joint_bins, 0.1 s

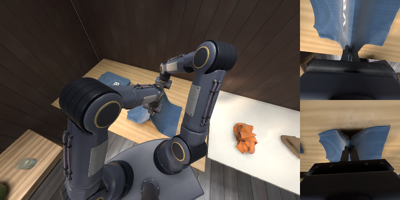R joints -1 31 -12 98 -13 47 40, 486 -279 189, 5 6 -100, -66 -75 -8, 9. L joints -62 53 -11 94 -9 51 18, 331 -143 189, 5 5 -100, -66 -75 -7, 9. Torso joints 588. Base. Head -20 55. Camera 41 -26 791, 54 -19 -82, -34 -94 0

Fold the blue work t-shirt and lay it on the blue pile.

124 124 129 125 128 134 130 20 126 122 126 127 126 135 128 19 128 128 128 128 128 128
